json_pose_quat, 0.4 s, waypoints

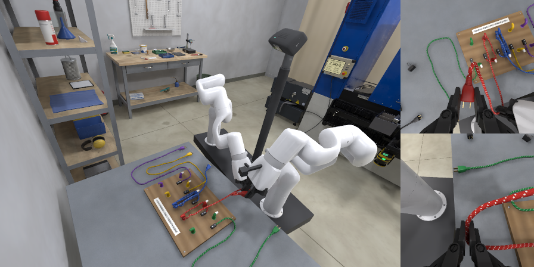R 210 247 98, -3 62 -79, 100 5 0, 6. L 338 365 269, 40 -8 -91, -18 -98 0, 23. Camera 770 698 858, -41 -72 -56, -89 45 8
{"right": {"position": [0.210, 0.247, 0.098], "rotation": [0.236, -0.650, -0.687, -0.224], "gripper": 0.006}, "left": {"position": [0.338, 0.365, 0.269], "rotation": [0.020, 0.973, -0.090, 0.210], "gripper": 0.023}}

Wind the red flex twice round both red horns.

{"right": {"position": [0.224, 0.153, 0.058], "rotation": [0.228, -0.675, -0.661, -0.235], "gripper": 0.000}, "left": {"position": [0.335, 0.308, 0.229], "rotation": [0.041, 0.960, -0.190, 0.199], "gripper": 0.000}}
